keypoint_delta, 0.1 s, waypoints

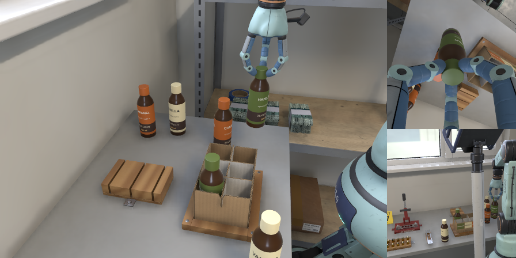R 167 295 738, -2 100 3, -23 3 -97, 23, tips 0 -17 145, 17 9 146, -19 11 146. Base. Camera 1399, -1 54 84, 100 1 0

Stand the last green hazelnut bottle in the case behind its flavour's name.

R488470395501501476507499504t500515493i479489488m521489489 B500500500
